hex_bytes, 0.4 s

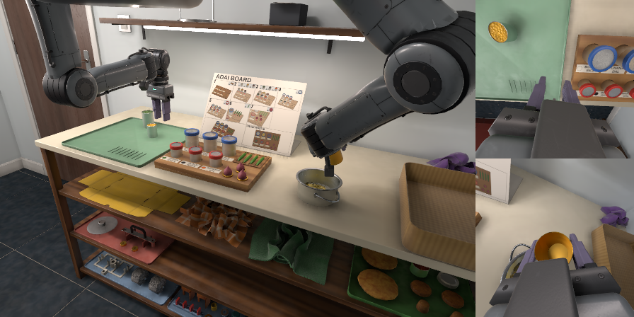R 295 350 809, 43 54 72, 87 -47 -16, 58. L -278 348 1076, 0 100 0, 84 0 -55, 36. Base. Camera 1289, 1 43 90, 100 -3 0

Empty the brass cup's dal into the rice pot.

9C572FA8D69F5D7E347AC8008008008008008009EA800800800
